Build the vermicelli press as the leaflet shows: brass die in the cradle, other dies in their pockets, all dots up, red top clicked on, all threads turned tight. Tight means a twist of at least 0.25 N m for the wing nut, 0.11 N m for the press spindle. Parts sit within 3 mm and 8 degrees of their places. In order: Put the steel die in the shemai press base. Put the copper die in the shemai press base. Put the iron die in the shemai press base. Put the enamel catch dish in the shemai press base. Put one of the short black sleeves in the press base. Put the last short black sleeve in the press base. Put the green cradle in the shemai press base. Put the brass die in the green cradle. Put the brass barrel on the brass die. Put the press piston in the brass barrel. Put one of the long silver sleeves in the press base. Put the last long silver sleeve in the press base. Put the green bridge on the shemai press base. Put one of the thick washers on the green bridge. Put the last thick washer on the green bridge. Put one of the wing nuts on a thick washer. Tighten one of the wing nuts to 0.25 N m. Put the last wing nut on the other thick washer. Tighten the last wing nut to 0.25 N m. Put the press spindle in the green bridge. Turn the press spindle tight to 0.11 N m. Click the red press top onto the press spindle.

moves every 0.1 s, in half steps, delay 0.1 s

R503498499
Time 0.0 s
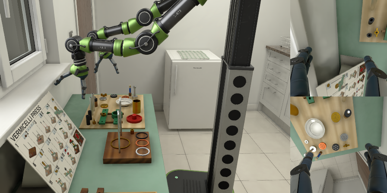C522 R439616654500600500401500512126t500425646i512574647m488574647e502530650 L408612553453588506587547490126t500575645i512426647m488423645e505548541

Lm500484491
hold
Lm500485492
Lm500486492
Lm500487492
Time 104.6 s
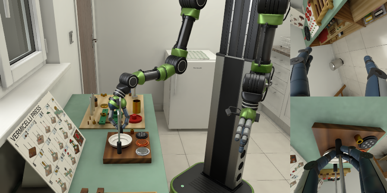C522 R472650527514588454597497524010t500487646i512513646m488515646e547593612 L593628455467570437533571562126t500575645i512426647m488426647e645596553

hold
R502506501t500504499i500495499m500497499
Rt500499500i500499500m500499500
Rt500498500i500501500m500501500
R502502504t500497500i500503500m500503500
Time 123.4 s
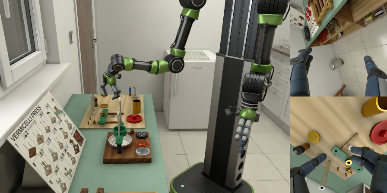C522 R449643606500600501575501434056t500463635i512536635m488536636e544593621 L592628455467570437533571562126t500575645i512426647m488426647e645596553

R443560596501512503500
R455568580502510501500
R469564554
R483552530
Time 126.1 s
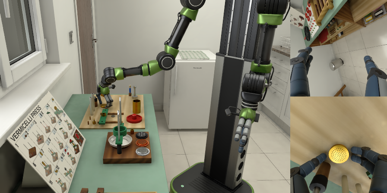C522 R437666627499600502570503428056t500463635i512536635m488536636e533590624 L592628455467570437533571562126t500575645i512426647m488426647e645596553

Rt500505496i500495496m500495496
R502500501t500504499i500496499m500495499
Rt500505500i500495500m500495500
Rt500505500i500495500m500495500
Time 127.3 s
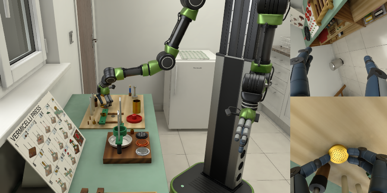C522 R437666627498600502570503428036t500473629i512527631m488527631e533590624 L592628455467570437533571562126t500575645i512426647m488426647e645596553

Rt500508497
hold
Rt500509497i500493498m500492498
hold
Rt500510496i500492497m500492497
hold
Rt500511495i500491496m500491496
hold
R502498501
R502492501t500513494i500490496m500489496
R502480501
R501458498
R501434494t500514493i500488495m500488495
R504406481500494500500
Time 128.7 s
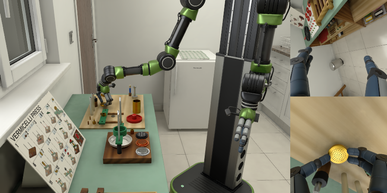C522 R437662626499600502570503428036t500473629i512527631m488527631e534590625 L592628455467570437533571562126t500575645i512426647m488426647e645596553

R507386467500488500500
R512380447500476500500
R515386426500468500500
R516400406500462500500
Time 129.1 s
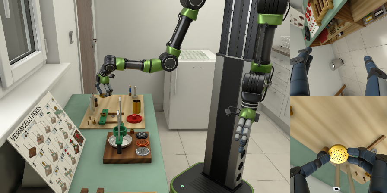C522 R438644620498600502576503435036t500473629i512527631m488527631e537591624 L592628455467570437533571562126t500575645i512426647m488426647e645596553

R518414391500460500500
R521430378500460500500
R522444372498460499500
R522452368499458497500
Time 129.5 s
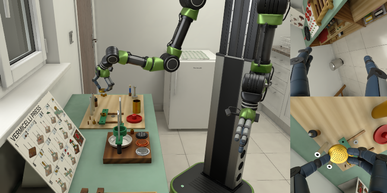C522 R440630601497600502589504454036t500473629i512527631m488527631e538591620 L592628455467570437533571562126t500575645i512426647m488426647e645596553

R522456368498458499500
R523458366498458499500
R523458366500460500500
R523456366500460500500
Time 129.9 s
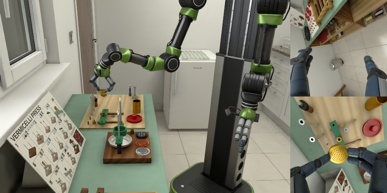C522 R444623579497600501597503477036t500473629i512527631m488527631e537590614 L592628455467570437533571562126t500575645i512426647m488426647e645596553

R524458369500460500500
R526458368498460499500
R529456367498460499500
R534456370498458499500
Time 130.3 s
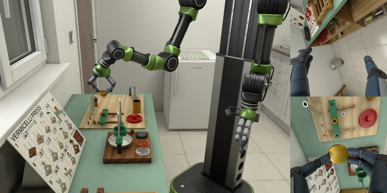C522 R447616556497600501600503501036t500473629i512527631m488527631e533587605 L592628455467570437533571562126t500575645i512426647m488426647e645596553

R541456371497458501500
R549458376497458501500
R559458379497460501500
R571462386500460500500
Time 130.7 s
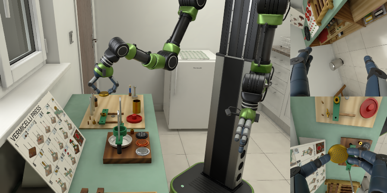C522 R454609533497600500597503525036t500473629i512527631m488527631e532583596 L592628455467570437533571562126t500575645i512426647m488426647e645596553

R582470392500460500500
R584504405500460500500
R579542418498460499500
R560586442498464499500
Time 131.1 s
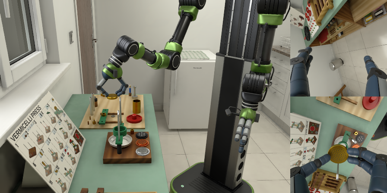C522 R467607515497600500588503547036t500473629i512527631m488527631e534580588 L592628455467570437533571562126t500575645i512426647m488426647e645596553

R540614463498470499500
R522626482498480499500
R510622494
R504600500
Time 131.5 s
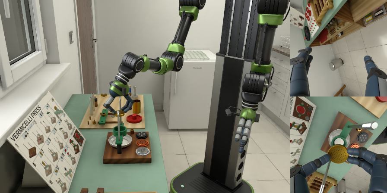C522 R474625508498600500579502561036t500473629i512527631m488527631e538582588 L592628455467570437533571562126t500575645i512426647m488426647e645596553

R501572503
R501540503
R501518503499500502500
hold
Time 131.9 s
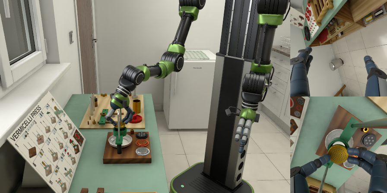C522 R474637508498600499579502562036t500473629i512527631m488527631e539583590 L592628455467570437533571562126t500575645i512426647m488426647e645596553

hold
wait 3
R502496505
hold
hold
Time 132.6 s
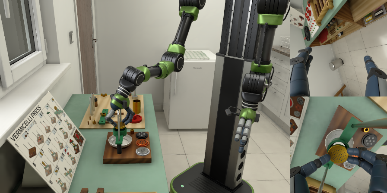C522 R474638508497600499579503562036t500473629i512527631m488527631e540583590 L592628455467570437533571562126t500575645i512426647m488426647e645596553

hold
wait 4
R499508502
R499516502
R499520502
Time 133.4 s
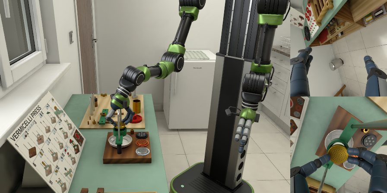C522 R474638508497600499579503562036t500473629i512527631m488527631e540583590 L592628455467570437533571562126t500575645i512426647m488426647e645596553

R500518500
hold
hold
hold
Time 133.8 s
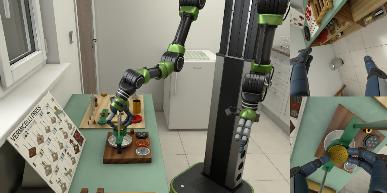C522 R473641508497600499579503562036t500473629i512527631m488527631e539583590 L592628455467570437533571562126t500575645i512426647m488426647e645596553

R502498504
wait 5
Rt500507497i500494498m500494498
R501494503t500501500i500499500m500499500
R501486503t500498500i500502500m500502500
R501476503t500497500i500503500m500503500
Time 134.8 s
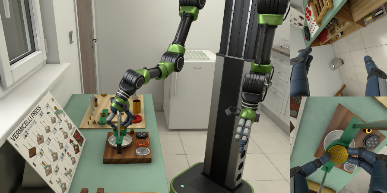C522 R474642508497600499579503562037t500473629i512527631m488527631e540583590 L592628455467570437533571562126t500575645i512426647m488426647e645596553

R501466503t500494501i500506501m500506501
R502458501t500495501
R502460501i500503500m500503500
R500466500
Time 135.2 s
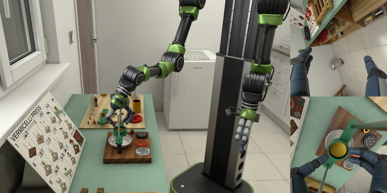C522 R474637508497600499579503562046t500468630i512531632m488532632e540583590 L592628455467570437533571562126t500575645i512426647m488426647e645596553

R501478503t500499500
hold
hold
hold
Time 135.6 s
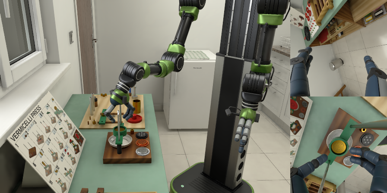C522 R474632508497600499579503562049t500467630i512532631m488533631e539583590 L592628455467570437533571562126t500575645i512426647m488426647e645596553

hold
Rt500498502i500502502m500502502
Rt500488510i500511509m500510509
Rt500474515i500526515m500525515
Rt500466513i500530513m500530513
Rt500473506i500525507m500525507
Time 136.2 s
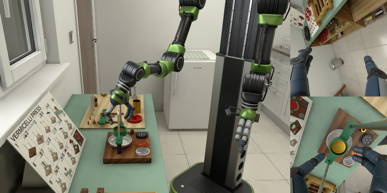C522 R474632508497600499579503562074t500454640i512545641m488545641e539583590 L592628455467570437533571562126t500575645i512426647m488426647e645596553

Rt500485501
Rt500493499i500509499m500509499
hold
Ri500503499
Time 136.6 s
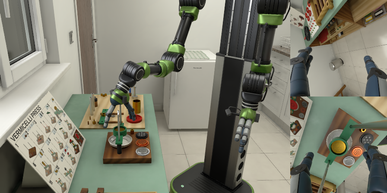C522 R474632508497600499579503562126t500425646i512572647m488572647e539583590 L592628455467570437533571562126t500575645i512426647m488426647e645596553

R500488504t500509500i500492500m500492500
R501472510t500512500i500488500m500488500
R501458531500508500500t500511500i500489500m500489500
R501454563501520498500t500510499i500490499m500490499
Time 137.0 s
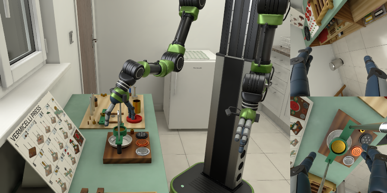C522 R474630509497600499579503562112t500435646i512564647m488563647e539583590 L592628455467570437533571562126t500575645i512426647m488426647e645596553

R501464595501532498500t500511500i500489500m500489500
R502480618501542498500t500511500i500489500m500489500
R502498630501546498500t500512500i500489500m500489500
R503510633501548498500t500510500m500493500
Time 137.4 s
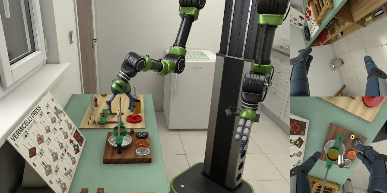C522 R474625524498600499589502546087t500447646i512551647m488551647e543588597 L592628455467570437533571562126t500575645i512426647m488426647e645596553

R505516634501548498500t500501500i500498500m500498500
R508520633501548498500t500507500i500494500m500494500
R512520633501548498500t500501500i500499500m500499500
R515520632501548498500
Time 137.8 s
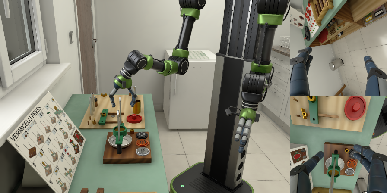C522 R475627547499600499598501519072t500455646i512544647m488544647e549593610 L592628455467570437533571562126t500575645i512426647m488426647e645596553

R520522631501548498500t500498500
R526522629501548498500
R530522630501548498500
R534520627502548497500
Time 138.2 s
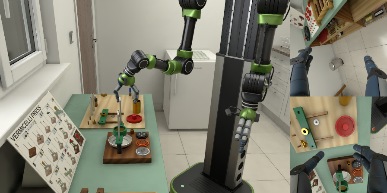C522 R478631569500600499600500491073t500454646i512545647m488545647e558596621 L592628455467570437533571562126t500575645i512426647m488426647e645596553

R537522626501548498500
R539524626501548498500
R538528623501548498500
R536532615501544498500
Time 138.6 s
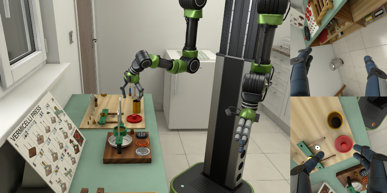C522 R484635590501600499593499463074t500454646i512545647m488545647e569597630 L592628455467570437533571562126t500575645i512426647m488426647e645596553

R531534596501536498500
R523534566503524499500
R515528538503514499500
R506518517
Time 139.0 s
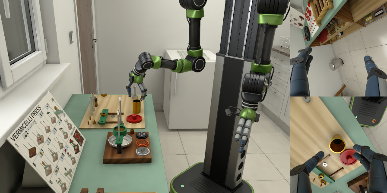C522 R489641605502600499584498445074t500454646i512545647m488545647e579596635 L592628455467570437533571562126t500575645i512426647m488426647e645596553

hold
hold
hold
hold
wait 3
